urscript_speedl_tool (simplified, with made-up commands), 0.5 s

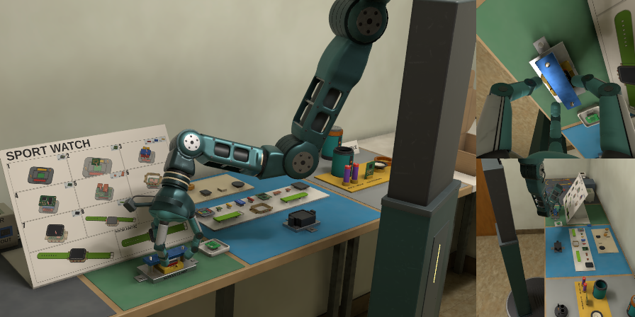R -119 646 1234, 0 100 1, 34 0 94, 55, tips 0 -34 152, 33 19 153, -30 17 153. Base. Camera 694, 1 32 95, 100 -5 0

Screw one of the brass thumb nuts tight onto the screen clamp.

speedl(in_tool([0.003, 0.074, -0.052, -0.06, 0.37, -0.60]), a=5)
rq_move(191)
set_thumb([0.000, 0.015, 0.000])
set_index([-0.014, -0.009, 0.000])
set_middle([0.014, -0.010, 0.000])
set_base([0.000, 0.000, 0.000])
